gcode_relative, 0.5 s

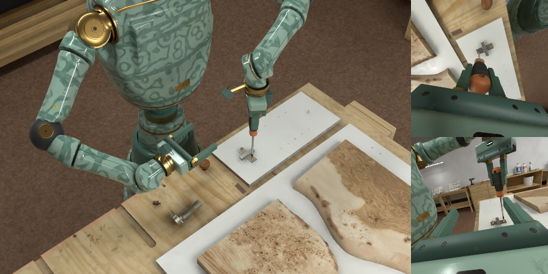R 394 -127 1062, 0 99 10, 100 0 1, 96. L 464 15 1089, 0 -1 -100, -81 59 0, 31. Base. Camera 1263 -820 2274, -52 43 -74, 64 76 -1

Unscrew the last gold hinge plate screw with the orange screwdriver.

T2 G91 G1 X-0.3 Y0.5 Z-8.3 A0.0 B-0.1 C-9.0 S22.1
